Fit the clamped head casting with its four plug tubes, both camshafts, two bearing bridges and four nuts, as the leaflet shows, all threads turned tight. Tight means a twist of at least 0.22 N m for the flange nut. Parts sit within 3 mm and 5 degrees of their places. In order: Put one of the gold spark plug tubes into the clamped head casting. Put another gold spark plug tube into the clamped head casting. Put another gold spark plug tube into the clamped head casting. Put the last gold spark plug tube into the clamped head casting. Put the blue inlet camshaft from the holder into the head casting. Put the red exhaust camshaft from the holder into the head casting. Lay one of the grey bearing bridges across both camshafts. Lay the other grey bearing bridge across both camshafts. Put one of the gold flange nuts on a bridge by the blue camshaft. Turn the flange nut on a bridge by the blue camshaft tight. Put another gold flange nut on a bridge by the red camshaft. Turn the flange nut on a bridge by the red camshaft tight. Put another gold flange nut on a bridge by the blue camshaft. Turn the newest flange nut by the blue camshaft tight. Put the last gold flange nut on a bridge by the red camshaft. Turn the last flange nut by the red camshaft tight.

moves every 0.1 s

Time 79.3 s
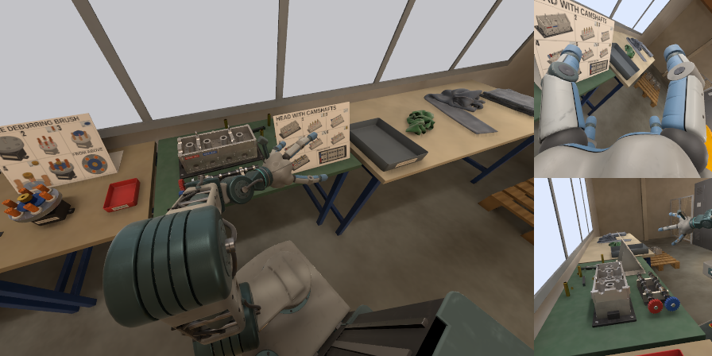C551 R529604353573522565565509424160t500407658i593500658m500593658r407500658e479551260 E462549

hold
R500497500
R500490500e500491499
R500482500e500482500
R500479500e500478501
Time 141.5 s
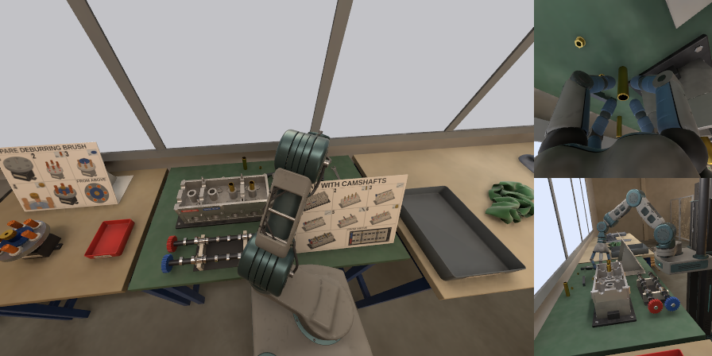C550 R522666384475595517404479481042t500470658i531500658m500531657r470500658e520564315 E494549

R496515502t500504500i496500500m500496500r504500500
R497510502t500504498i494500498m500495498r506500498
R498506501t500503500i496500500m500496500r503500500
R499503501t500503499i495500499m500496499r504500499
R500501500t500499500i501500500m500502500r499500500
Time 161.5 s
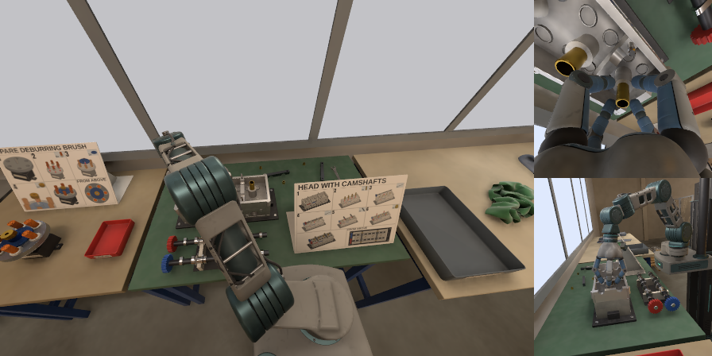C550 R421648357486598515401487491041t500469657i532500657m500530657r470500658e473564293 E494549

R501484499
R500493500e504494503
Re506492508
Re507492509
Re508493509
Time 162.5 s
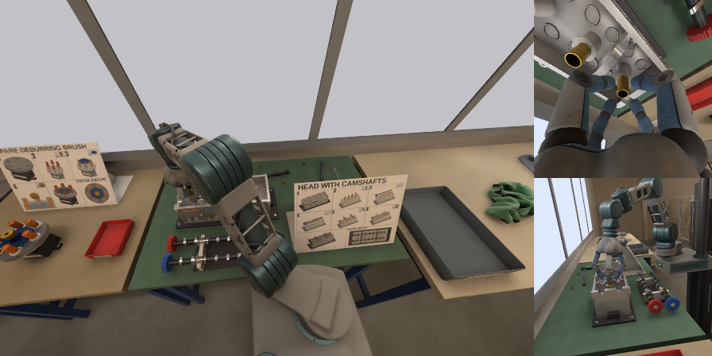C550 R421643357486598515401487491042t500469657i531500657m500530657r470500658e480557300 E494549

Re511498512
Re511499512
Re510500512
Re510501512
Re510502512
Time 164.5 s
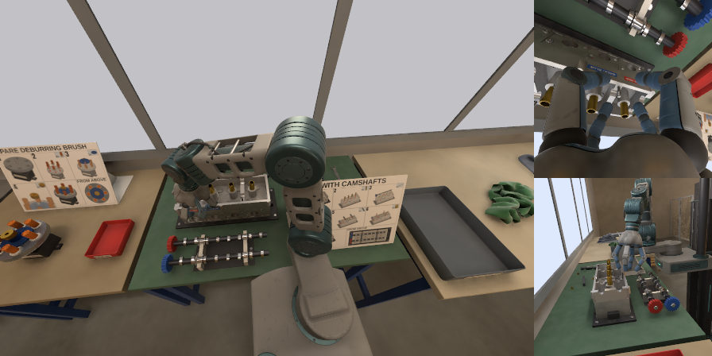C550 R437641333479596520406475524062t500459657i541500658m500540657r459500658e515552303 E494549

R519510454496515501500
R517511454496514500500
R515513454498514498500
R513514455500514496500
R509514463501512494500
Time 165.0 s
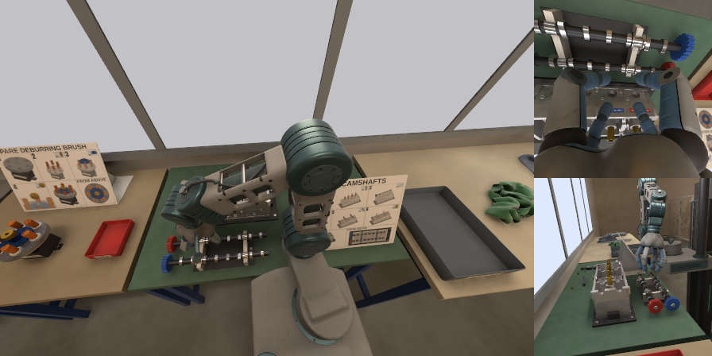C550 R446646311484596521415476547062t500459657i541500658m500540657r459500658e519550298 E494549

R505514473503510494500
R503514482503508495500
R502514487502505496500
R501512494501503497500
R500509498501502498500
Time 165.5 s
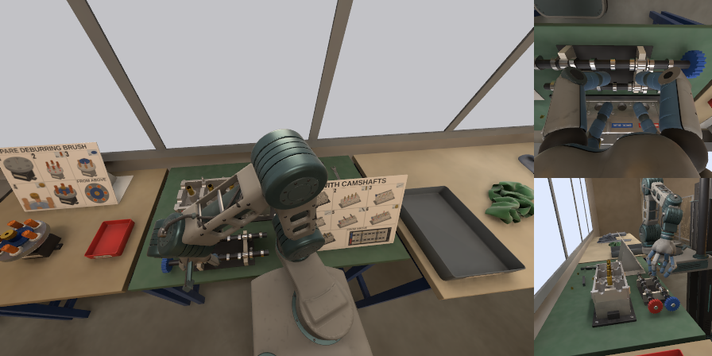C550 R449654299496596527422480559062t500459657i541500658m500540657r459500658e508551293 E494549

R500505500
hold
hold
hold
R501507496
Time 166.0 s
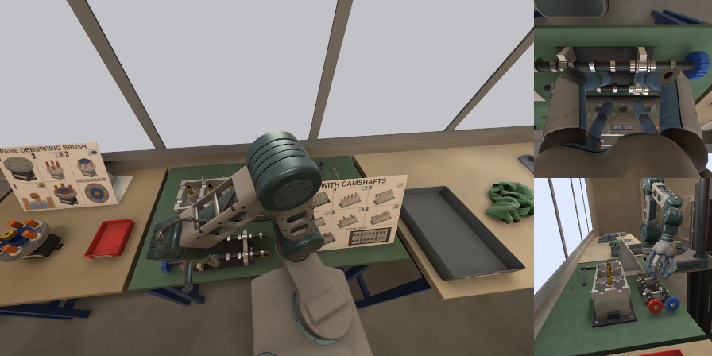C550 R449656299497596528422481560062t500459657i541500658m500540657r459500658e507552292 E494549

R501515492
R501521490500500501500
R502524490
R502526496
R500526503
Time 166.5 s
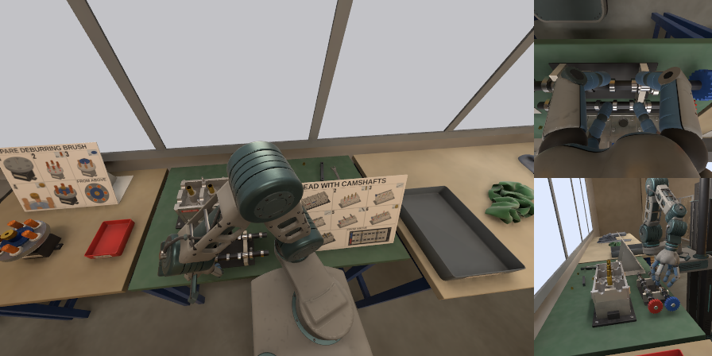C550 R449669296497596528422480560062t500459657i541500658m500540657r459500658e500554289 E494549

R499522506
R500516506t500504500i496500499m500496500r504500500
R500511504t500507498i488500497m500489497r512500497
R499507503t500517494i473500490m500473490r527500490
R499503502t500526489i461500480m500461480r539500480
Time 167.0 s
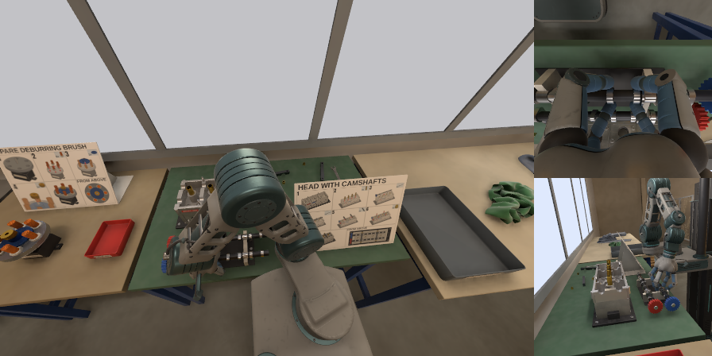C550 R449676298497596528422480560044t500467655i531500655m500531655r470500655e494556288 E494549

Rt500496502i506500502m500506502r494500502
Rt500492504i509500503m500510504r490500504
Rt500497502i500500501m500501501r499500501
Rt500513495i480500492m500479492r521500492
Rt500526488i464500481m500462480r538500480
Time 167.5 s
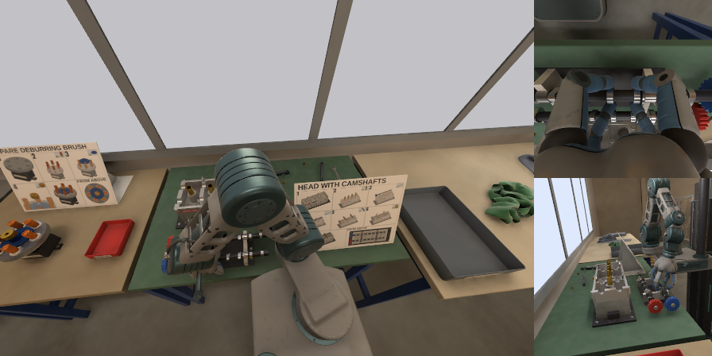C550 R449676298497596528422480560039t500470655i529500656m500529656r472500656e494556288 E494549

Rt500525487i461500477m500462477r538500477
Rt500522489
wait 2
R500495500
R500490500
R500482500
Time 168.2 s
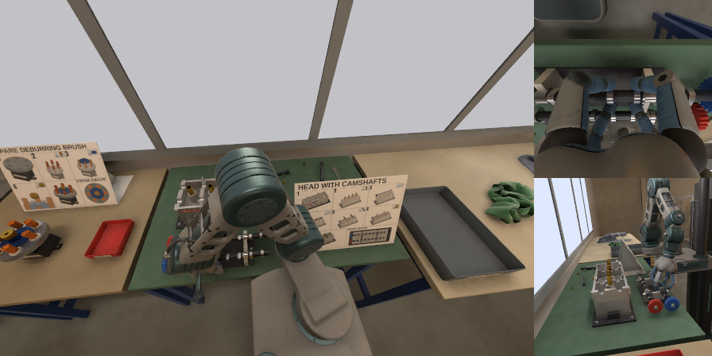C550 R450675298497596528422480560037t500471654i528500656m500527655r473500655e495556288 E494549

R500474500
R500468503
R499460508
R498459520501500500500
R497462531
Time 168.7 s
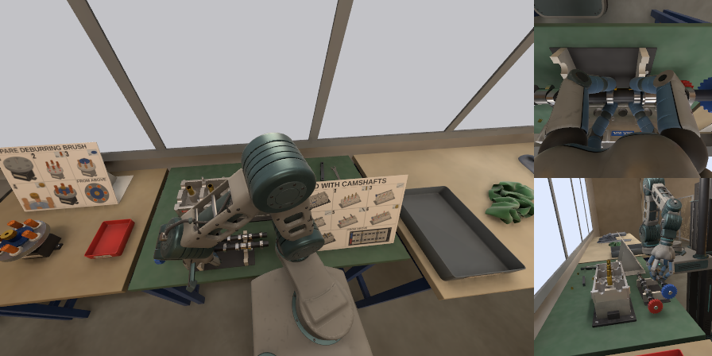C550 R449658302497596528422480560037t500471654i528500656m500527655r473500655e506552293 E494549

R496467539501500500500
R496468541502500501500
R496470542
R496472542
R495474543502501500500
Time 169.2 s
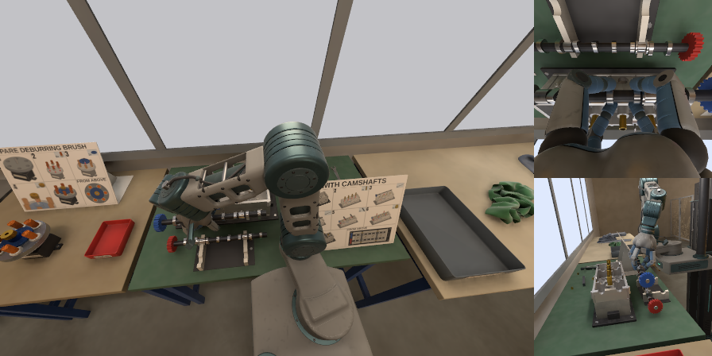C550 R447645322497596529422479559037t500471654i528500655m500527655r473500655e512551298 E494549

R495475544
R495477544502500501500
R496479546
R496483546503500501500
R495487546t500520490i463500476m501465478
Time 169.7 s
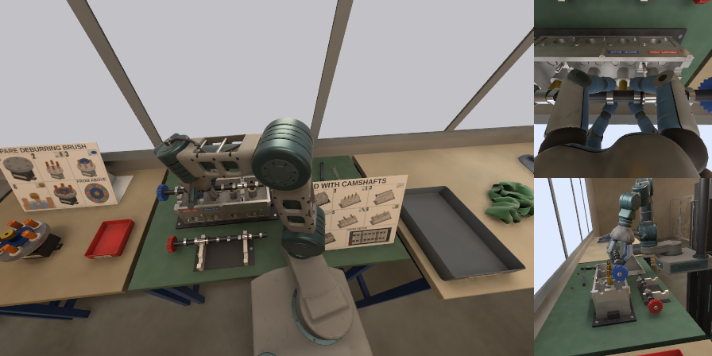C550 R444633350497595532422478559037t500471654i528500656m500527655r473500655e508553303 E494549

R495493541502500501500
R497500535502500501500
R498506524
R498509514
R498507506
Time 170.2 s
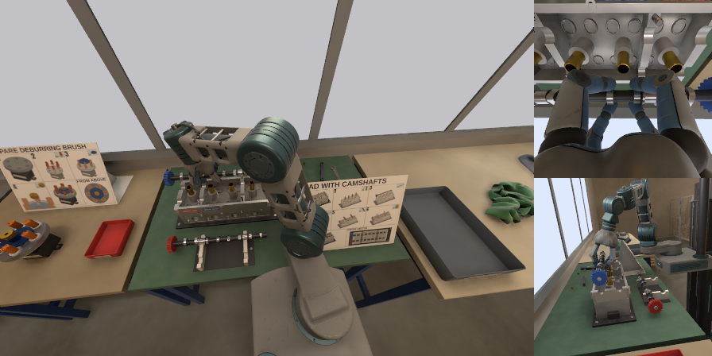C550 R442636367497594534422477558037t500471654i528500655m500527655r473500655e502556310 E494549

R500504501501500501500t500520491m501464478
R501500499m501464478
Rm501464478
Rm501465478
Rm501465478
Rm501465478
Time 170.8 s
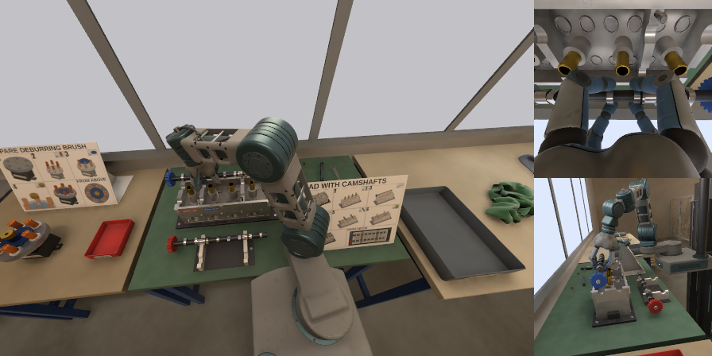C550 R442638368496594534422476558037t500471655i528500655m500527655r473500655e502556311 E494549

Rm501465478
Ri462501476m502465478
Rm502465478
Rm502465478
R501495498m502465478
Rm502464478
Rm502464478
Rm502464478
Rm502464477
R501498499501500501500m502464477
R501502499502500501500m502464477r535501478
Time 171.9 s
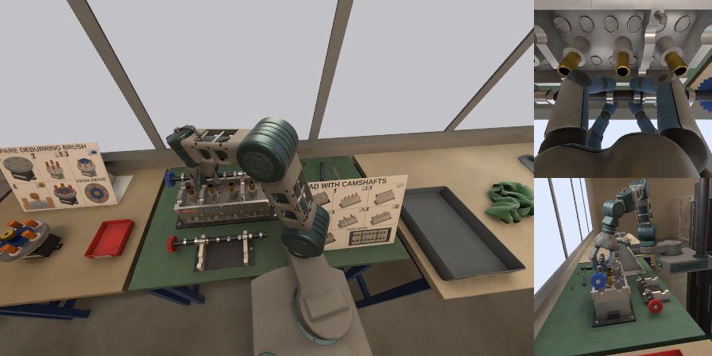C550 R442639368496594535423475558037t500471655i528500655m500527655r473500655e502556310 E494549

R501506499502500501500m502464477r535501478
R501508498m502464477r535501478
R501510498501500501500m502464477r535501478
R501510499m502464477r535501478
R501510499i462501475m502464477r535501478
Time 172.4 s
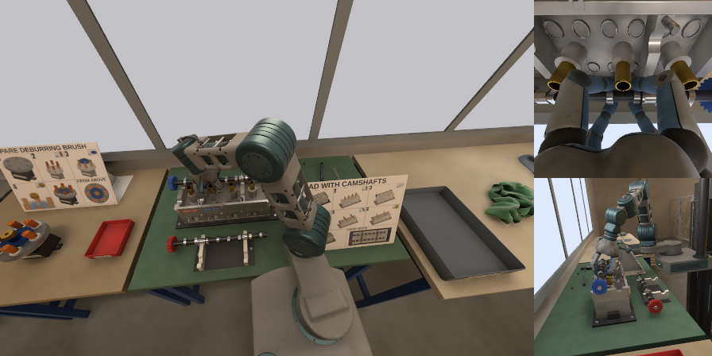C550 R442646368495593537423473558037t500471655i528500655m500527655r473500655e501557311 E494549

R501510499m502464477r535501478
R500508499m502464477r535501478
R501506498m502464477r535501478
R501503498m502464477r535501478
R501500499m502464477r535501478
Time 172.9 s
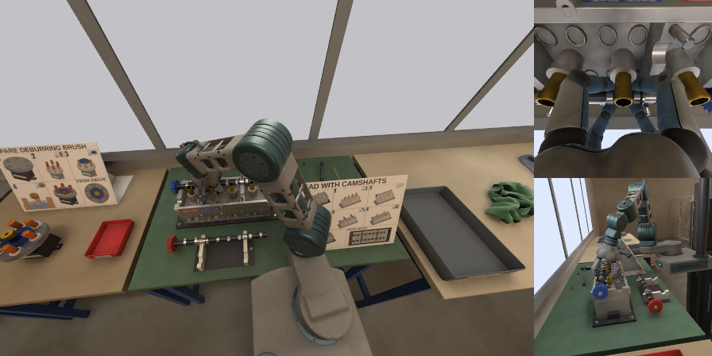C550 R442651368495593537423473558037t500471655i528500655m500527655r473500655e500558312 E494549

R501500499m503464477r535501478
Rt500519492m503464477r535501478
Rm503464477r535501478
Rm503464477r535501478
Rm503464477r535501478
Rm503464477r535501478
Rm503464477r535501478
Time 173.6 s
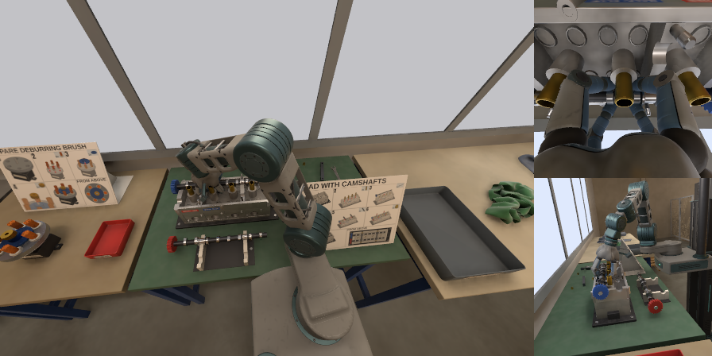C550 R442652368494593536423473558037t500471655i528500655m500527655r473500655e500558312 E494549

R500502499501500499500t500510496i479500490m502480490r519500491
R500501499t500499500i501500500m500500499r501500500
Rt500498500i502500500m500502500r498500500
Rt500496500i504500500m500504500r496500500
Rt500496500i505500500m500504500r495500500
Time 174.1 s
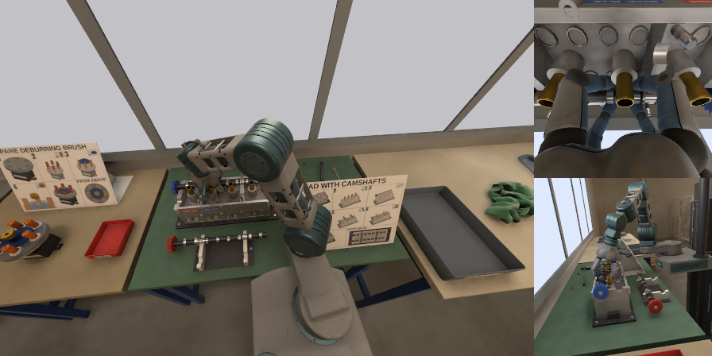C550 R442652368494593536423473557044t500467655i530500655m500530655r472500655e500558313 E494549

hold
Ri504500500r496500501
Ri504500500r497500500
R498501499i505500500r497500500
hold
R498500499i505500501
